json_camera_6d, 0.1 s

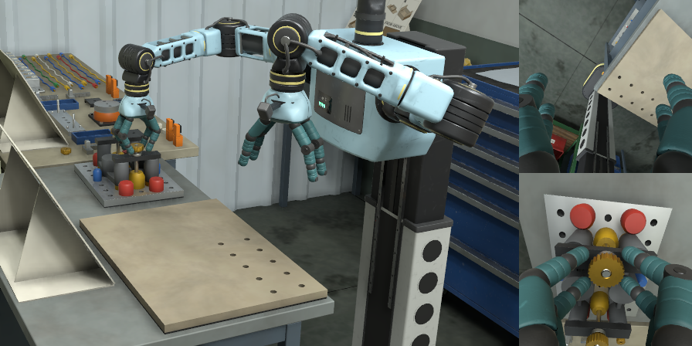R -307 -68 2164, -5 94 35, -84 15 -52, 32, tips 19 -24 131, 19 24 131, -19 24 131, -19 -25 131. L 39 -16 1485, -5 94 35, -88 -20 42, 112, tips 19 66 131, 19 -66 131, -19 -66 131, -19 66 131. Base. Camera 831, 5 -94 -35
{"right": {"position": [-0.307, -0.068, 2.164], "rotation": [0.537, 0.319, -0.781, -0.842, 0.148, -0.519], "gripper": 0.032, "thumb": [0.019, -0.024, 0.131], "index": [0.019, 0.024, 0.131], "middle": [-0.019, 0.024, 0.131], "ring": [-0.019, -0.025, 0.131]}, "left": {"position": [0.039, -0.016, 1.485], "rotation": [-0.466, 0.286, -0.837, -0.883, -0.202, 0.423], "gripper": 0.112, "thumb": [0.019, 0.066, 0.131], "index": [0.019, -0.066, 0.131], "middle": [-0.019, -0.066, 0.131], "ring": [-0.019, 0.066, 0.131]}, "base": [0.000, 0.000, 0.000]}

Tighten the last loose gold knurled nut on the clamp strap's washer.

{"right": {"position": [-0.307, -0.068, 2.164], "rotation": [0.571, 0.312, -0.759, -0.820, 0.162, -0.550], "gripper": 0.032, "thumb": [0.019, -0.025, 0.132], "index": [0.019, 0.024, 0.131], "middle": [-0.019, 0.024, 0.131], "ring": [-0.019, -0.025, 0.131]}, "left": {"position": [0.039, -0.016, 1.485], "rotation": [-0.466, 0.286, -0.837, -0.883, -0.202, 0.423], "gripper": 0.112, "thumb": [0.019, 0.066, 0.131], "index": [0.019, -0.066, 0.131], "middle": [-0.019, -0.066, 0.131], "ring": [-0.019, 0.066, 0.131]}, "base": [0.000, 0.000, 0.000]}
